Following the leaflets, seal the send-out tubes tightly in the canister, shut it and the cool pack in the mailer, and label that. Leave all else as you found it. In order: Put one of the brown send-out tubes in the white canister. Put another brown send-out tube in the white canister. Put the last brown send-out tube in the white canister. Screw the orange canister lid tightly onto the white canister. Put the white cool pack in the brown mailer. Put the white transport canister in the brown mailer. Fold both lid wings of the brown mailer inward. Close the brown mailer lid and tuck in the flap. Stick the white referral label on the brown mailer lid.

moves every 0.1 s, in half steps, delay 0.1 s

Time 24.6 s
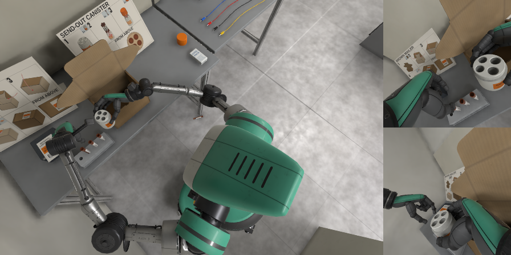C571 R411696334455533417411488544056t514507624i520578626m504577625r487574622l473575609e530721372 L386700307500600500571500429020t515478624i515429625m506456574r490460566l478461559e437687219

L479562475
L494536493500498500500
L500514500
hold
hold
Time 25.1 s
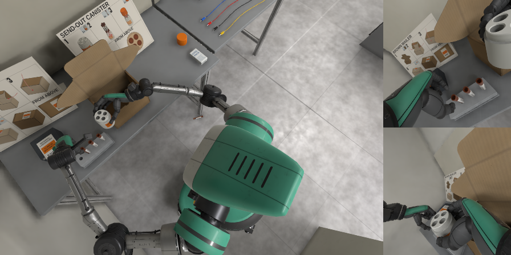C571 R411696334455533417411488544056t514507624i520578626m504577625r487574622l473575609e530721372 L382711303500600500572500430020t515478624i515429625m506456574r490460566l478461559e437691215

hold
L499516498
L499532498
L499542498
L500536500
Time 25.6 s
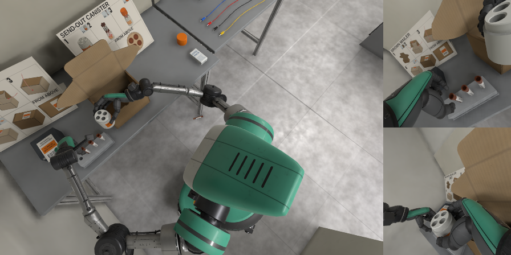C571 R411696334455533417411488544056t514507624i520578626m504577625r487574622l473575609e530721372 L382716302500600500572500430020t515478624i515429625m506456574r490460566l478461559e438694214

L500524500
hold
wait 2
Lt500494500i500506500
Lt501488500i501511500
Lt501495499i501505499
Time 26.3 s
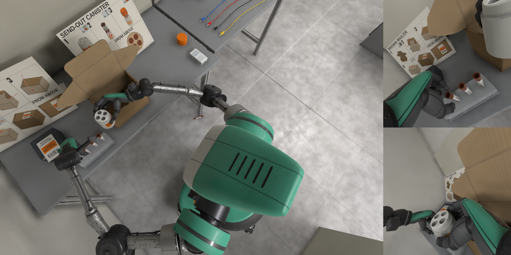C571 R411696334455533417411488544056t514507624i520578626m504577625r487574622l473575609e530721372 L382719302500600500572500430016t515475624i515432626m506457574r490460566l478461559e438695214

Lt501485496i502515496m500500498r500500498l501500499
Lt500498500i500504500m500500501r500500501l501500500
Lt500501500i499499500m500500501r500500501
Lt501489497i501511496m500500499r500500499l500500499
Lt503475490i504523489m500500497r500500497l500500497
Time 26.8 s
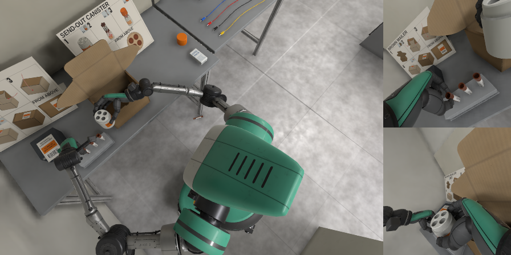C571 R411696334455533417411488544056t514507624i520578626m504577625r487574622l473575609e530721372 L382719302500600500572500430007t515469624i516438625m506457574r490460566l479461559e438695214

Lt503471487i505527487
Lm500500497r500500497l501500497
Lt503471487i505528487m500500497r500500497
Lm500500497l501499498
L502486499t504472488m500500497r500500497l500500498
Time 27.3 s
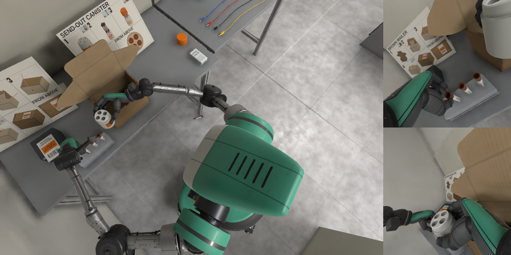C571 R411696334455533417411488544056t514507624i520578626m504577625r487574622l473575609e530721372 L382719302500600500572500430003t515466623i517440624m506456570r490460562l479461555e438695214

L502462499
L502434499i504528486m500500497r500499497l500500498
L502414499498502501500
L511400509496502501500t505473488i504527487m500500497l500499499e498446530
L523388525494502502500
